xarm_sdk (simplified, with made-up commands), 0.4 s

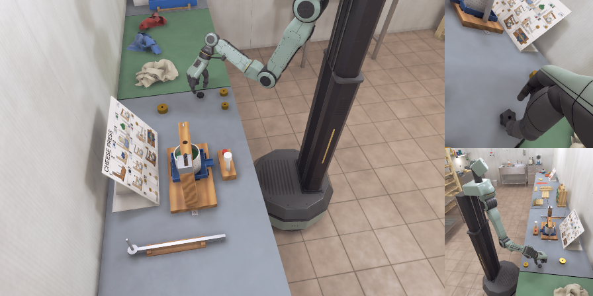R 560 -133 916, 0 0 -100, 76 65 0, 31, tips 19 21 148, 20 91 150, 8 52 89, -13 48 80. Base. Camera 436 1217 1969, 1 -66 -75, -100 2 -3
arm.set_servo_cartesian([559.9, -133.5, 916.2, 180.0, -0.3, 130.3])
arm.set_gripper_position(231)
arm.move_thumb(19.5, 21.2, 148.5)
arm.move_index(19.9, 90.9, 149.8)
arm.move_middle(7.8, 52.5, 89.4)
arm.move_ring(-13.4, 48.3, 79.6)
base.move(0.0, 0.0, 0.0)

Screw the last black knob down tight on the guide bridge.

arm.set_servo_cartesian([559.2, -140.5, 906.0, 180.2, -0.1, 130.2])
arm.set_gripper_position(229)
arm.move_thumb(19.3, 20.9, 148.5)
arm.move_index(19.8, 90.5, 149.7)
arm.move_middle(7.8, 52.6, 89.6)
arm.move_ring(-13.4, 48.3, 79.8)
